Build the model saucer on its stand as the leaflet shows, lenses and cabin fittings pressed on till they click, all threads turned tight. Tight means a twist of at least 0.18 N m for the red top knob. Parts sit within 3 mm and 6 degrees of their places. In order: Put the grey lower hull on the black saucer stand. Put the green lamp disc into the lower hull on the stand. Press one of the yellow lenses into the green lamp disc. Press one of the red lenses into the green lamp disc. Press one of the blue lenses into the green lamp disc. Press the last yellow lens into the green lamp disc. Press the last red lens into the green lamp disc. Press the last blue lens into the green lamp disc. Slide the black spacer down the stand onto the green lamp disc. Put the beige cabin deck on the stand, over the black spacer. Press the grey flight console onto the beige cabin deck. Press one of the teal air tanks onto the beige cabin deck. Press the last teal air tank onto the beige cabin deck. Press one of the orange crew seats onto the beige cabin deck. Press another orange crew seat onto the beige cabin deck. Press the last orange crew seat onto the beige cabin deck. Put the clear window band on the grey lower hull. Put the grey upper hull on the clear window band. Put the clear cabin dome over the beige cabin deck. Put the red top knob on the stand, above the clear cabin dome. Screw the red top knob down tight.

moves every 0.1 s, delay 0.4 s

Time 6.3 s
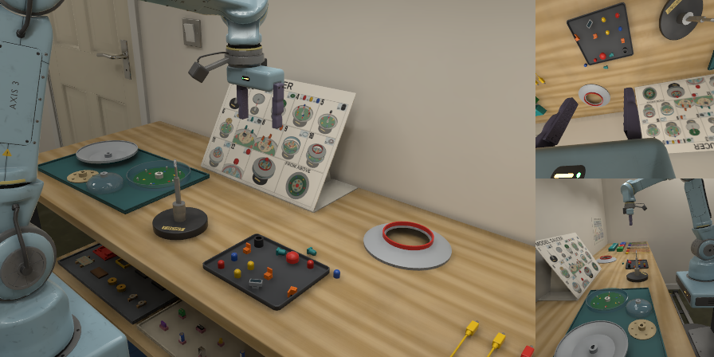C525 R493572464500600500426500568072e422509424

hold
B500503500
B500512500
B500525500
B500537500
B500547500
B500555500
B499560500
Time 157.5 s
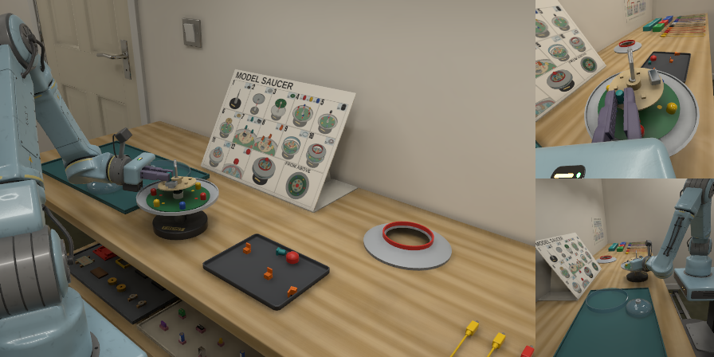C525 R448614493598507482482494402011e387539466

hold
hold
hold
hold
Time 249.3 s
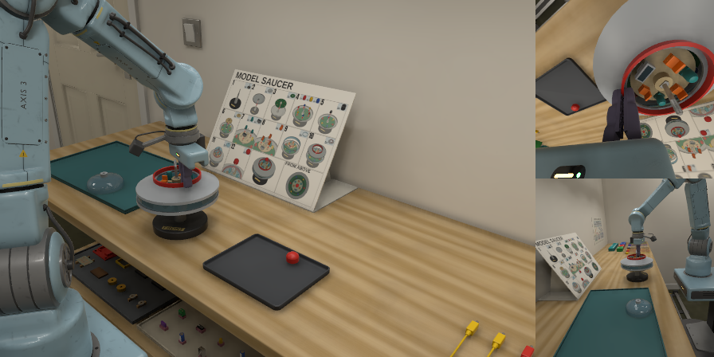C525 R460612479501600499446501584002e412513433

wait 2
R499500500
R498500500
R498501500
hold
R500502500
R500503500
R500503500
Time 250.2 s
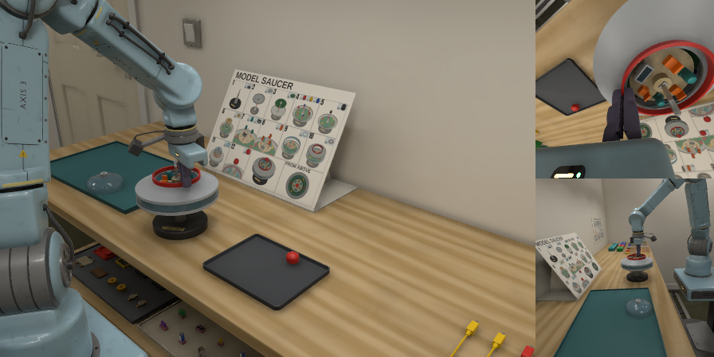C525 R459612479501600499446501584002e412513432

R500503500
R500503500
hold
hold
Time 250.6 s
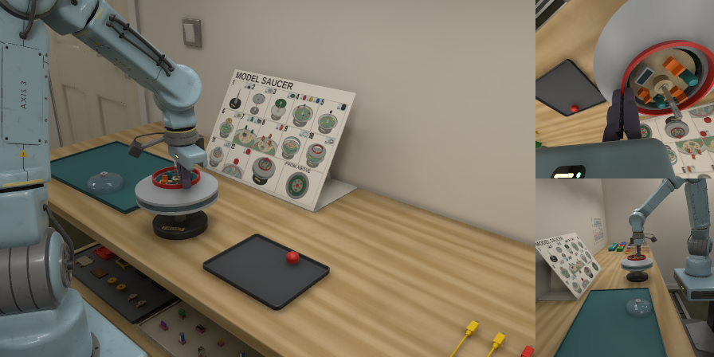C525 R459613479501600500446501584002e412513433

hold
hold
hold
R499501500
hold
R499501501
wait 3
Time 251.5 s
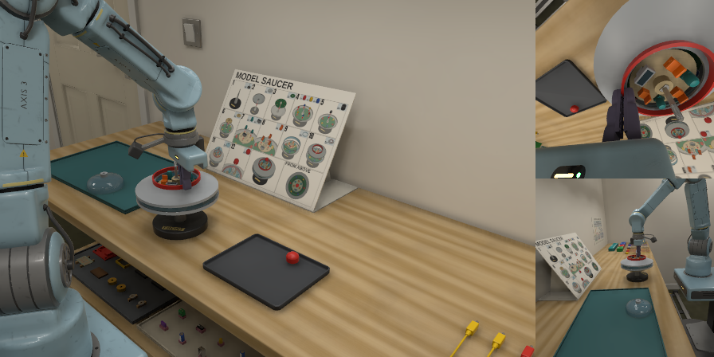C525 R459614479501600500446501584002e412513433

R499502501
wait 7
R500501500
hold
R500501501
hold
R501501501
hold
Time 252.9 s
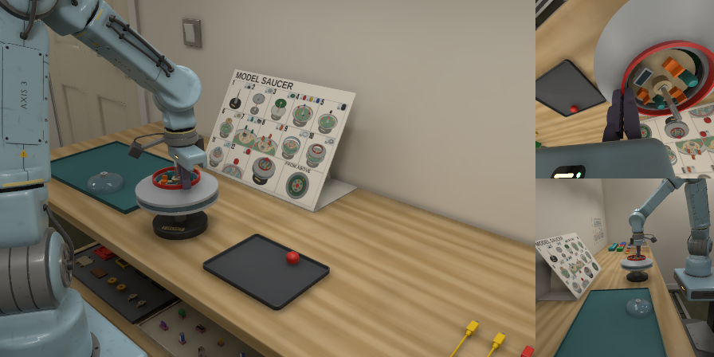C525 R459614479501600500446501584002e412513433

hold
R500501500
hold
hold
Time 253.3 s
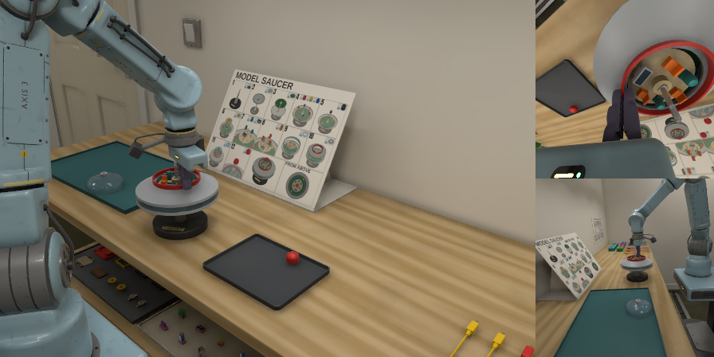C525 R459614479501600499446501584002e412513434

hold
hold
hold
R500500499
hold
R500500499
R500500499500500500511
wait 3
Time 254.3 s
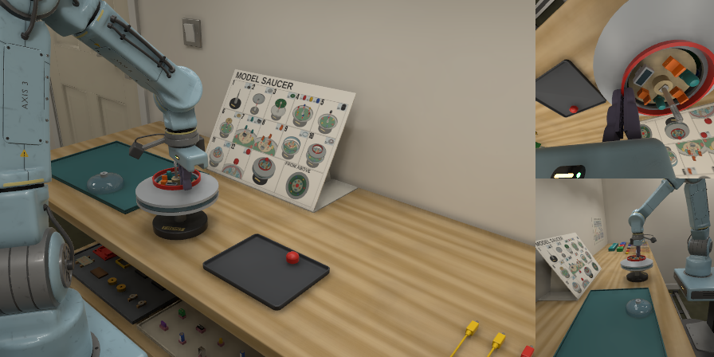C525 R459614479501600499446501584002e413513434

hold
hold
R500494501
R499488502
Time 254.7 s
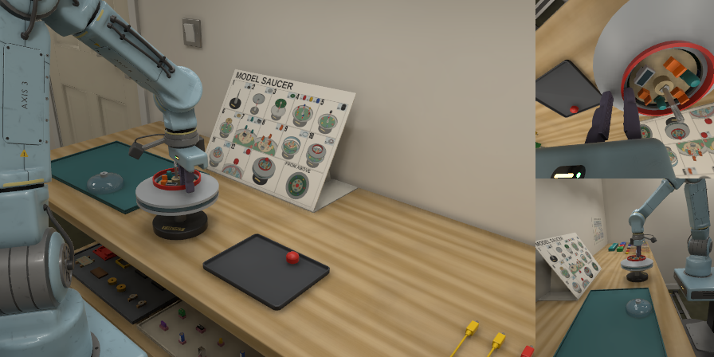C525 R459614479501600500446501584017e413513434

R498483502
R497481503500500500512
R493478507
R486477513
R478481522e489499499
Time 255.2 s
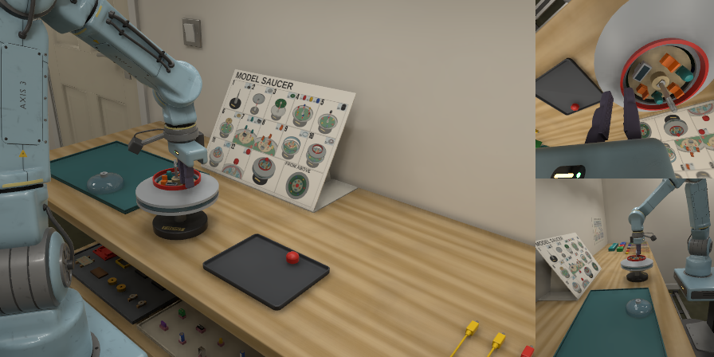C525 R459611479501600500446501584017e412513432

R472487528
R466496533
R463502535
R463508537
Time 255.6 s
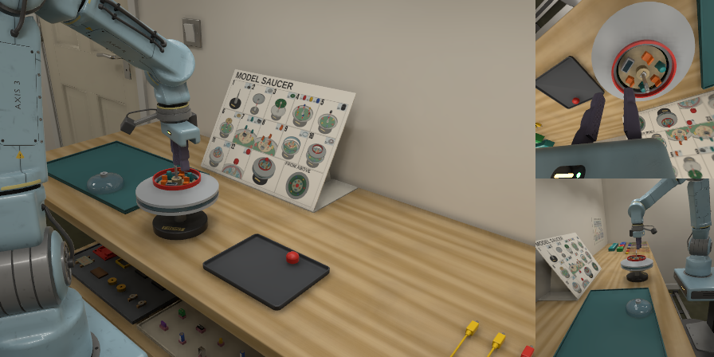C525 R454601484501600500446501584029e411511427

R462511537
R463514535e478516526
R463515535e478517527
R463516536e480519527
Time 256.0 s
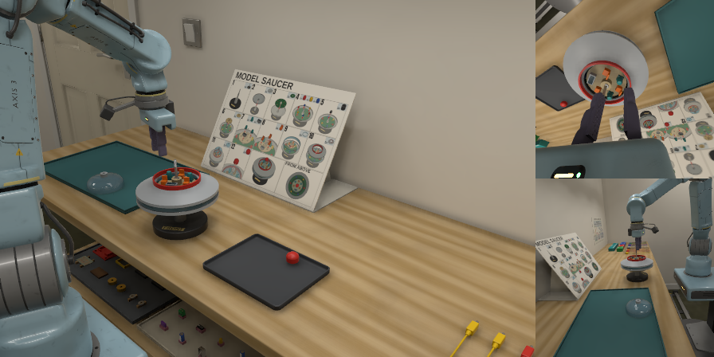C525 R440600498501600499446501584029e405513432

R465517535e481520526
R465519534e481522526
R465520534501500501500e482524526
R465521534
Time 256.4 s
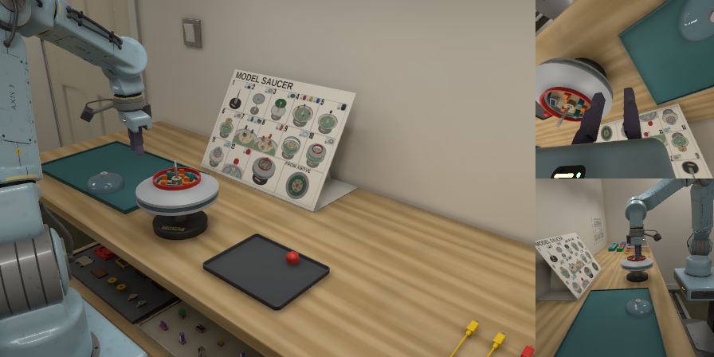C525 R423606513501600499446501584029e396519443

R466522533
R468523531
R473522527
R480517520
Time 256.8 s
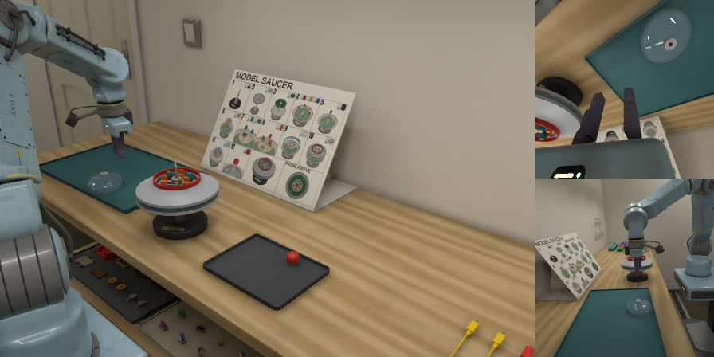C525 R408614528500600499447501585029e388529455

R487512513
R493507507
R497504504
hold
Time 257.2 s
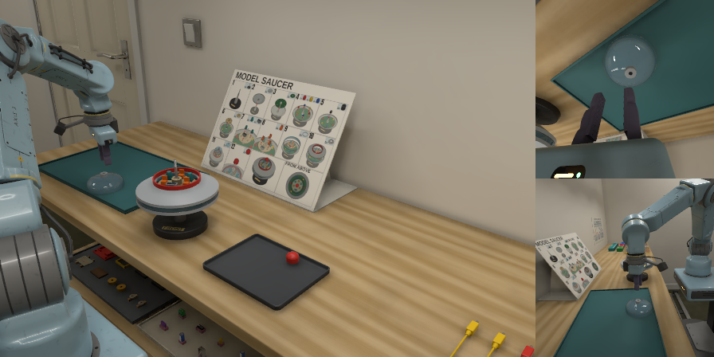C525 R396623539500600499447501585029e381541465

hold
R500500500
hold
hold
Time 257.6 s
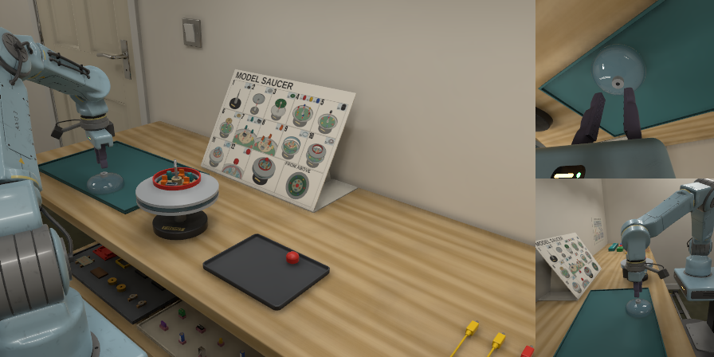C525 R392627543500600500447500585029e380545468

hold
R500505500
R500512500
R500516500
R500516500
R501512499
R501507498
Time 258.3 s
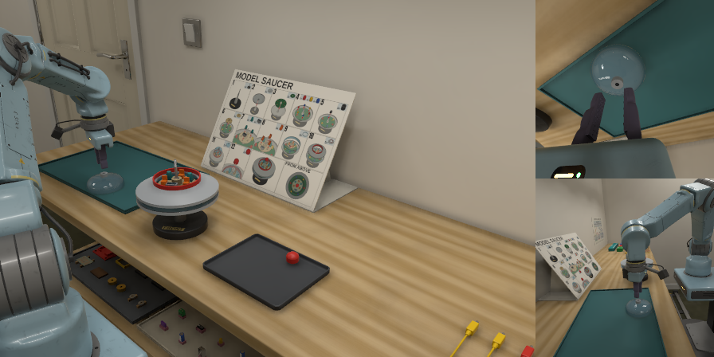C525 R392628543500600500447500585029e380546469

hold
R500501500
hold
R500500500500500500471
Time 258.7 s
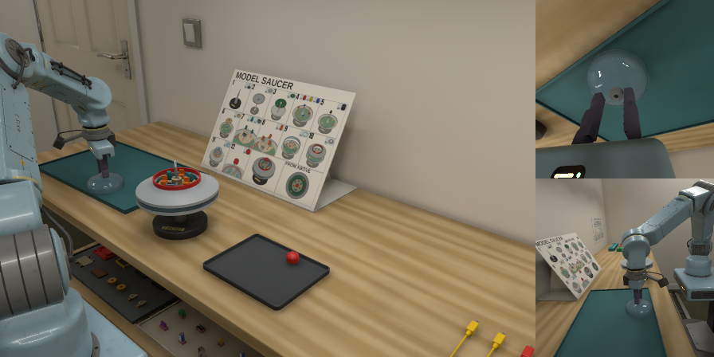C525 R392634543500600500447500584029e379548470

hold
hold
hold
hold
hold
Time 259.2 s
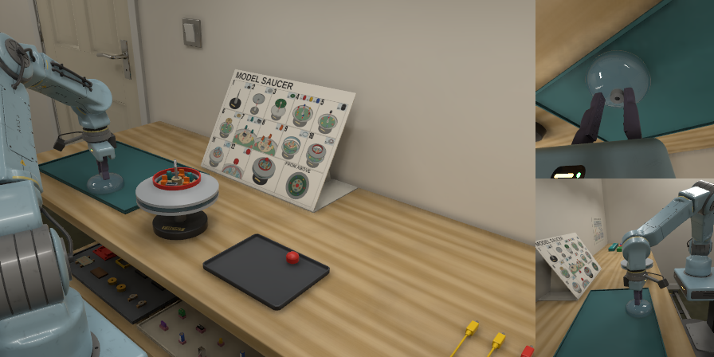C525 R392635543500600500447500585029e379548470

hold
hold
R500494500
R501487500
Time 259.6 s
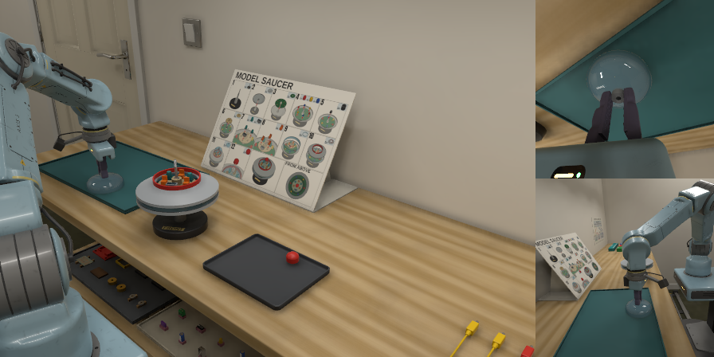C525 R392635543500600500447500585017e379548470

R502484499
R504485497e501493495
R511481491e503487490
R518477483e508480485
R526473477e513474481
R531470472e516471477
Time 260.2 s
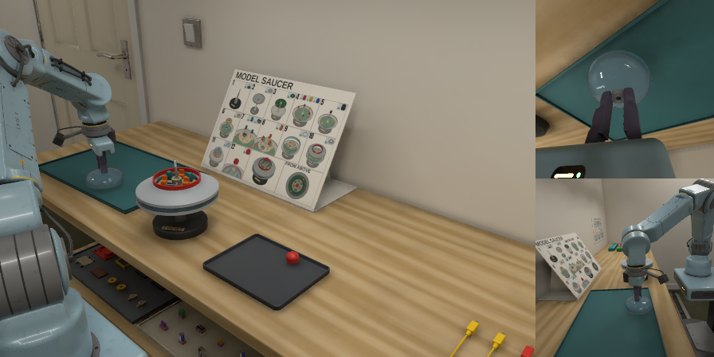C525 R393631543500600500447500585017e380546469

R534470470e518471475
R535471469499500500500e519473475
R535473469e519475475
R536473468e519476474
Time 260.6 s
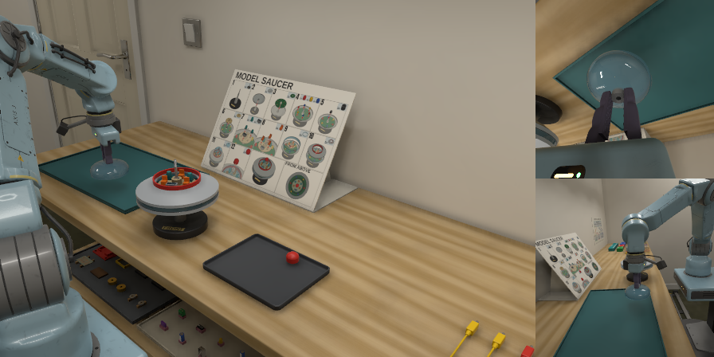C525 R398622538500600500447500584017e383538463

R537474468e520478473
R537475467e520480473
R537477467e520482473
R538479467e520485474
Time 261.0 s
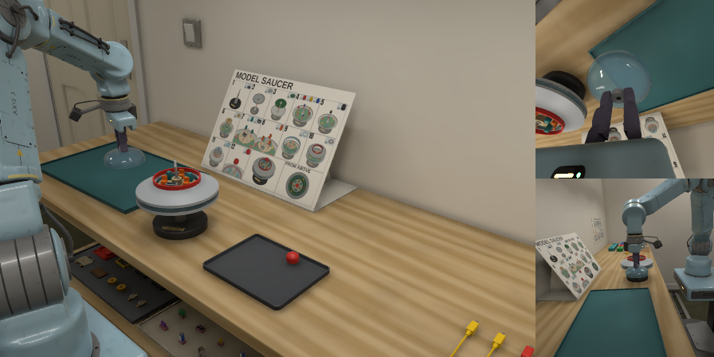C525 R413609525500600500446500584017e391526452

R539483467e520487475
R538487466e518489477
R533499471
R526512477500500500500
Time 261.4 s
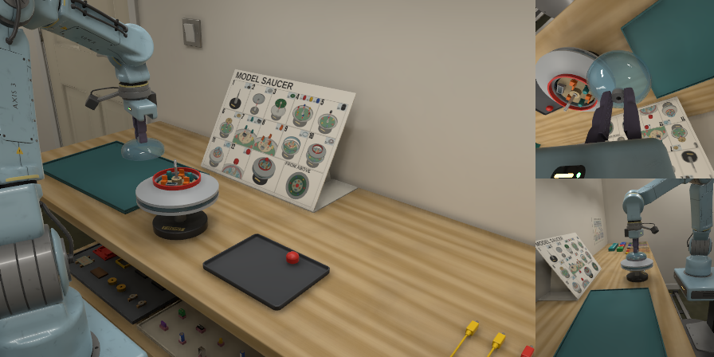C525 R431597509500600500446500584017e400517440

R515519487
R507518493
R502513498
R501508500
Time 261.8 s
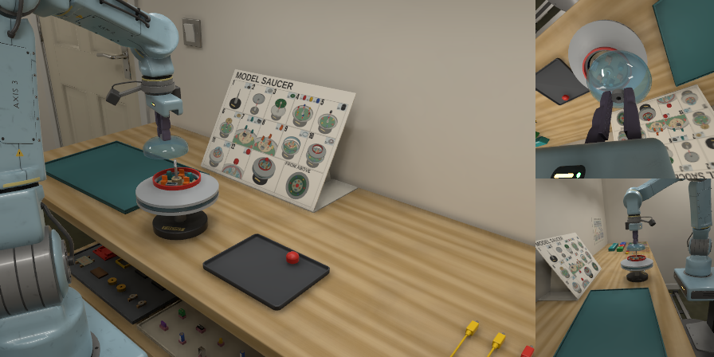C525 R447592495500600500446500584017e408512430

hold
hold
hold
hold
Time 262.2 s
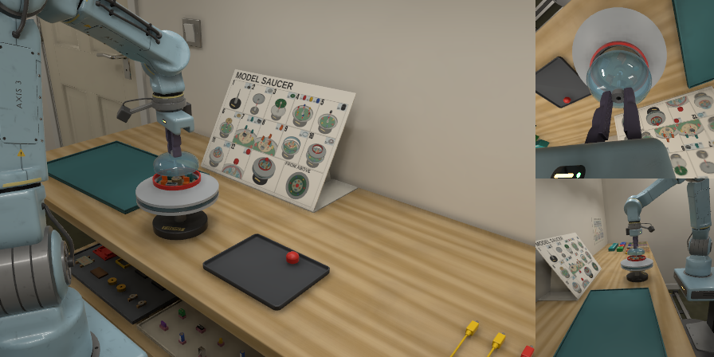C525 R452600491500600500446500584017e409512432

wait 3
R499501500
R499503499
R499504499
R499505499
R499505500
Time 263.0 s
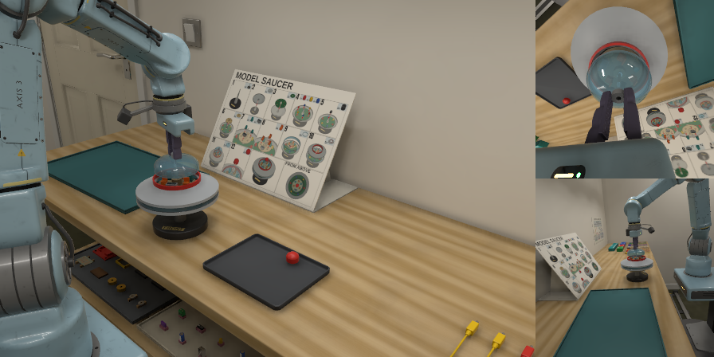C525 R452600491500600500446500584017e409513432

R500504500
R500503500
hold
hold
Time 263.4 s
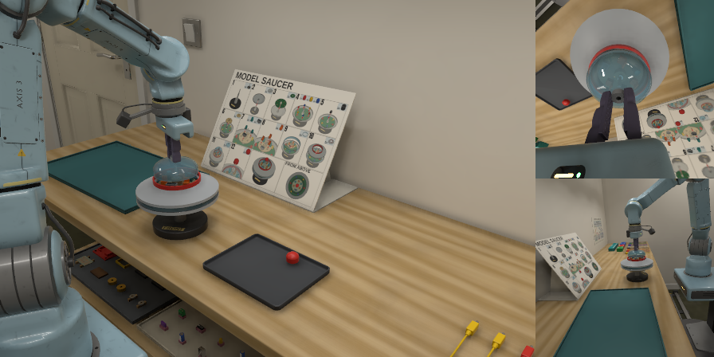C525 R451602491500600500446500584017e409513432

hold
R500501500500500499500
R500502500
R500503500
R501504500
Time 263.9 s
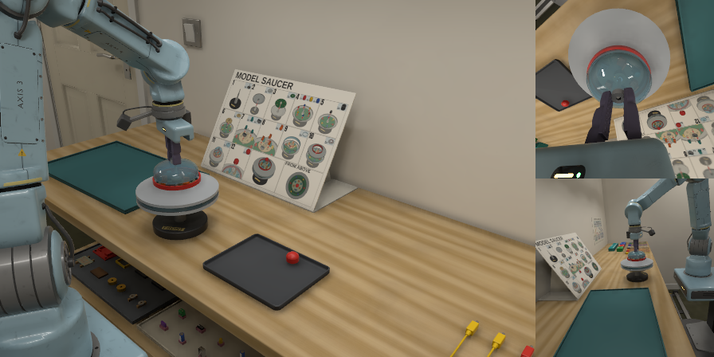C525 R451603491500600500446500584017e409513433

R500504500
R500504500
R500504500
R500504500
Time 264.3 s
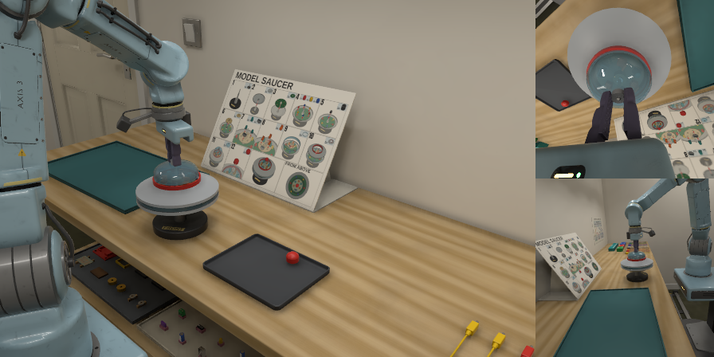C525 R451604491501600500446501584017e409513434

R500503500
hold
hold
R500500500500500500510
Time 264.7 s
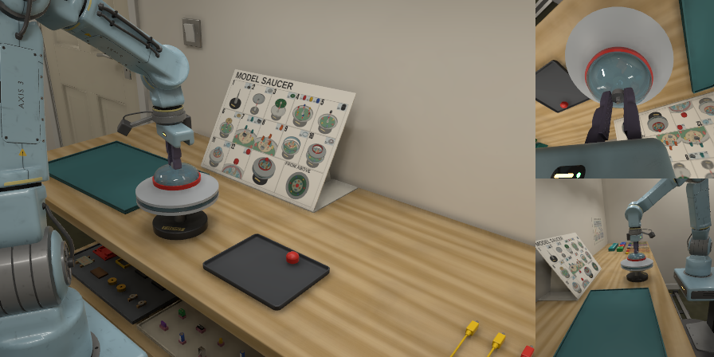C525 R451606491501600500446501584017e408514435

hold
hold
hold
hold
hold
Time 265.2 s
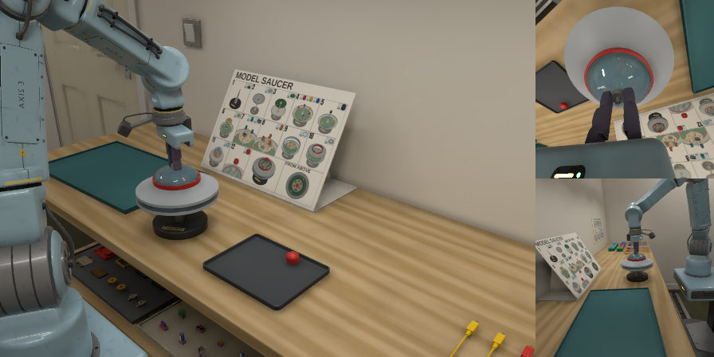C525 R451607491501600500446500584017e409514435

R500494501
R500487501
R500484500
R502486499
R509491494
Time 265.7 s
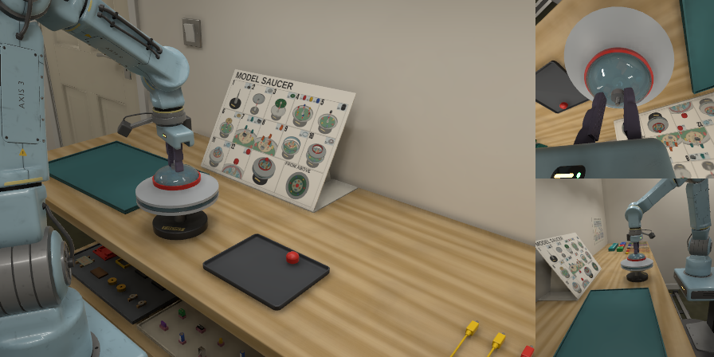C525 R451607491501600500446500584027e409514435

R519496489500500500509
R531503482
R539508477
R544513474
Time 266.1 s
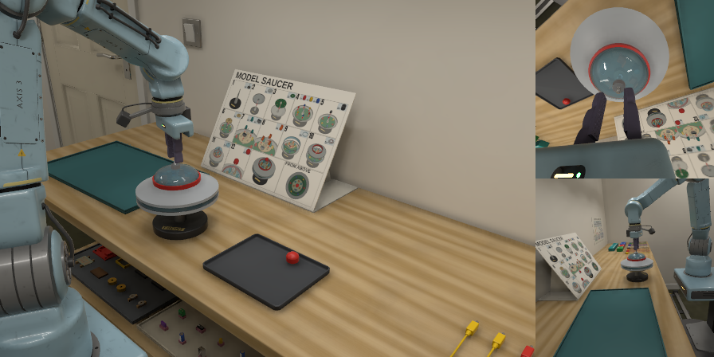C525 R451601491501600500446500584027e409512432

R545518473
R544521474e520508517
R544522474500500500500e523510519
R543523475e527511518
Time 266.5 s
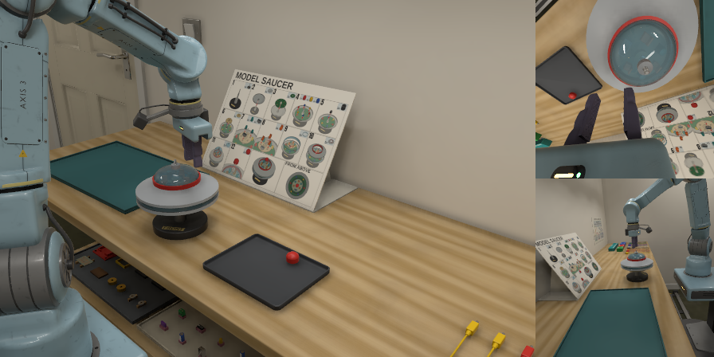C525 R464601484500600500446500584036e414512431

R543524475e531513516
R541526476e533515515
R540527476e536516514
R537529478e536517512
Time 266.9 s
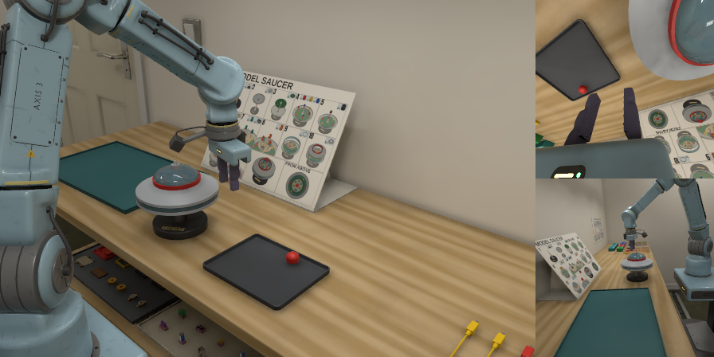C525 R483610473500600500446500584036e423515438

R532529481e535518510
R524524486e527515507
R515517491
R508511495
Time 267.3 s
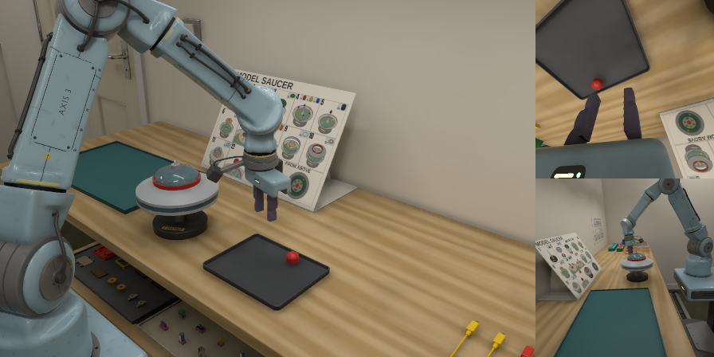C525 R501621462500600500446500584036e438522445

R504506498
hold
hold
hold
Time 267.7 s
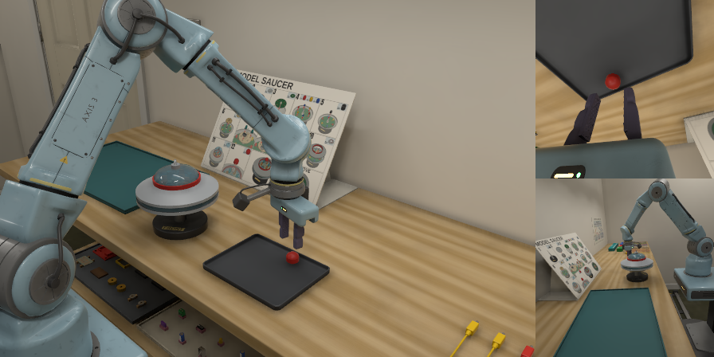C525 R512632456500600500446500584036e450528448

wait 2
R500506500
R499513500
R499517501
R499516500
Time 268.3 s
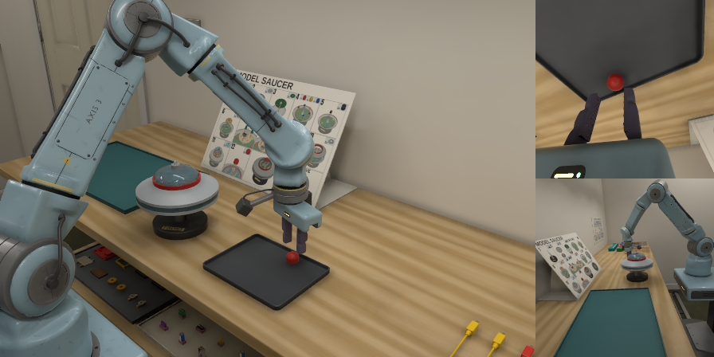C525 R513633455500600500446500584036e451529448

R500512499
R501507498
hold
hold
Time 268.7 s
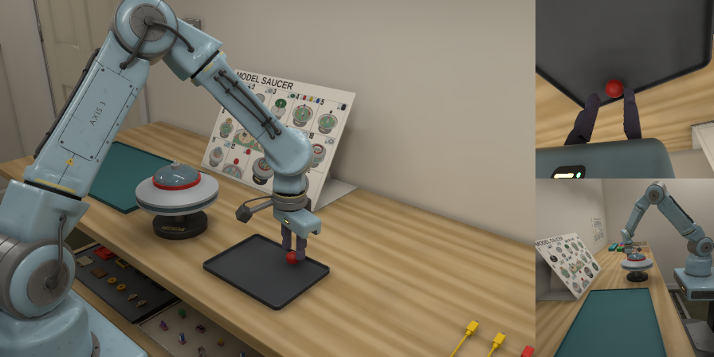C525 R513637455500600500446500584036e453531449

R500500500500500501464
hold
hold
hold
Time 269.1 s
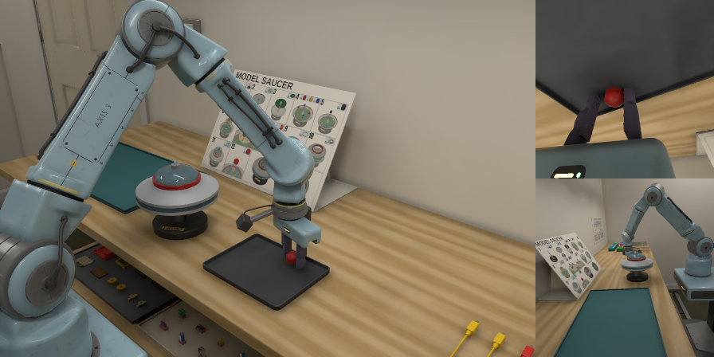C525 R513642455500600500446500584036e455532450

hold
hold
hold
hold
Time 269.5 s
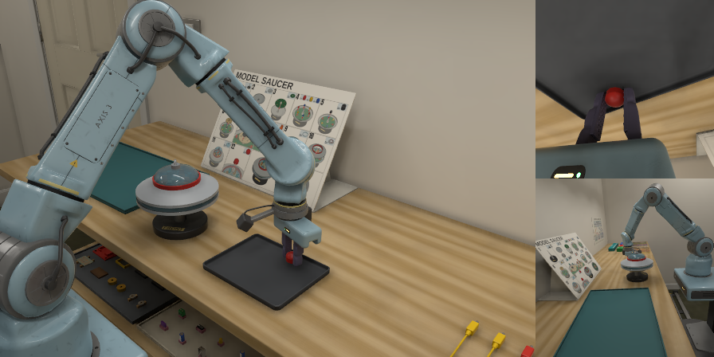C525 R513642455499600500446499584025e456533450

R500493500
R500487500
R499485501500499499500
R496486503500497500500
R490485505500493500500
R485482508500489500500
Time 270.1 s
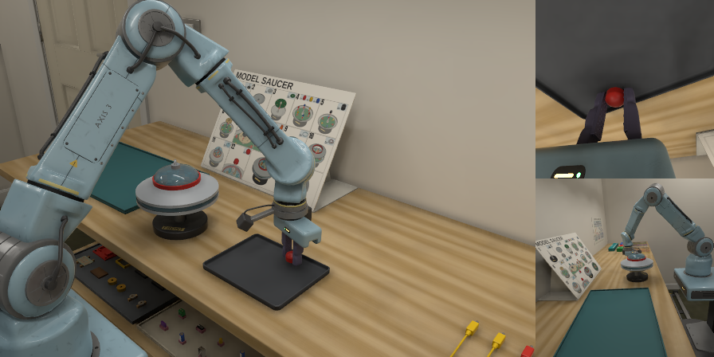C525 R513641455499600500446499584024e455532450

R477479512500485500500
R473477514500483500500
R470477516500482500500
R469478517500481500500e473486487
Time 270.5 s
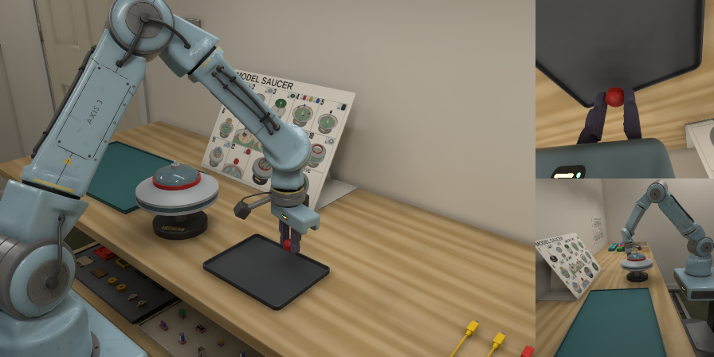C525 R512635456499600500444500583024e451528447

R468479517500480500500
R469480516500481501500
R468479517500481501500
R467480518500481500500
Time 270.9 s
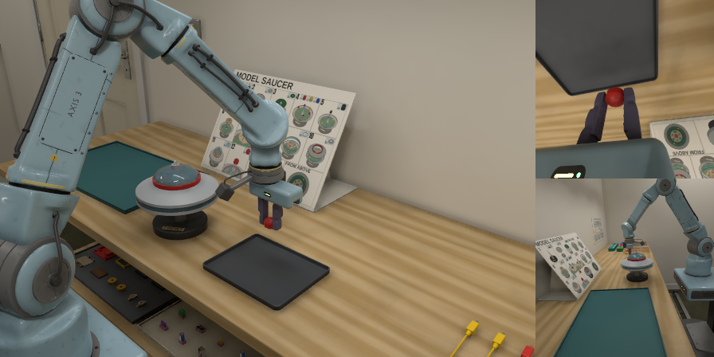C525 R502626461500600500427500568024e440521442

R467480518500481500500
R467481517500481500500
R468482517500481500500
R467482518500481501500
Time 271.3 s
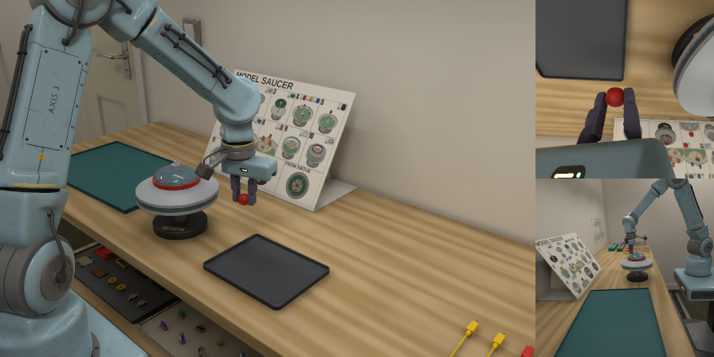C525 R486615469499600500409499541024e430515435

R467483519500481501500
R466485518500481500500
R468490517500482500500
R471494516500484500500
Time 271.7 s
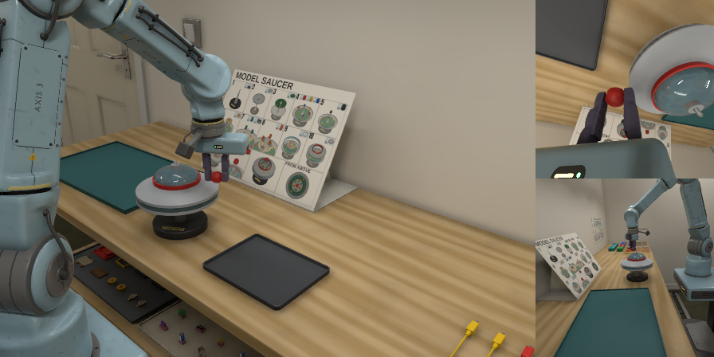C525 R472607477500600500401500513024e423511427

R478498513500488500500
R485500508500492500500
R492500504500495501500
R496500502
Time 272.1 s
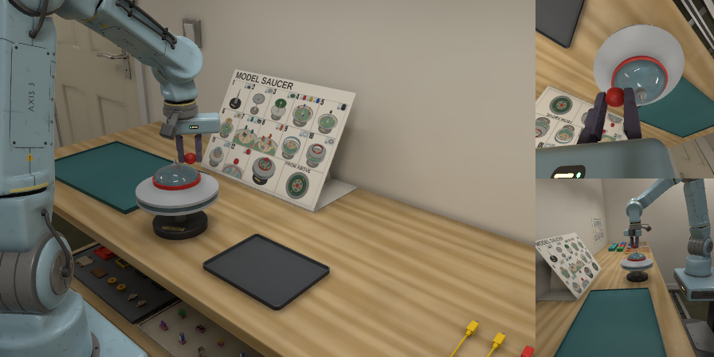C525 R457600484500600500401500485024e419510423

R498500501500499500500
hold
hold
hold
